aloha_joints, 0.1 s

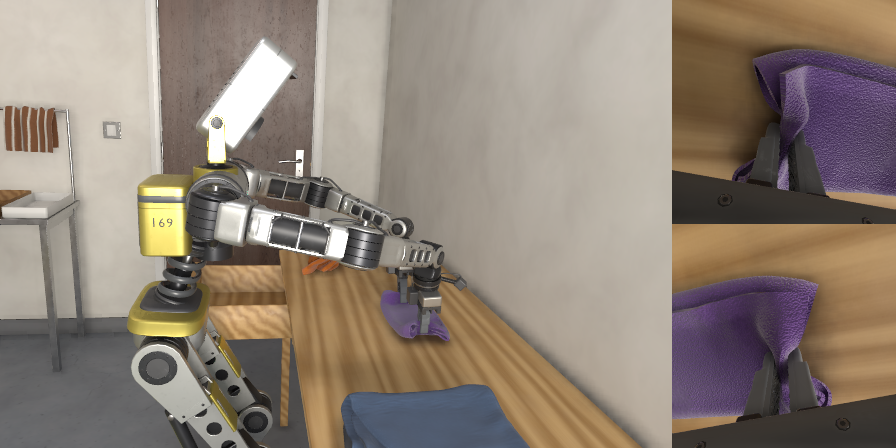R joints 81 13 -100 58 -87 66 -136, 564 -55 802, 7 16 -98, 0 -99 -16, 10. L joints 79 25 -95 63 91 -68 36, 565 140 800, 6 -16 -98, -2 -99 16, 10. Torso joints 377. Base. Camera 141 -1213 1363, 15 96 -24, 99 -14 5
[1.373, 0.445, -1.660, 1.098, 1.587, -1.188, 0.627, 0.09, 1.414, 0.234, -1.743, 1.011, -1.525, 1.151, -2.369, 0.09, 0.377, 0.000, 0.000, 0.000]

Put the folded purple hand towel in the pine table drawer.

[1.393, 0.452, -1.652, 1.115, 1.593, -1.213, 0.625, 0.05, 1.436, 0.254, -1.740, 1.053, -1.525, 1.165, -2.339, 0.05, 0.377, 0.000, 0.000, 0.000]
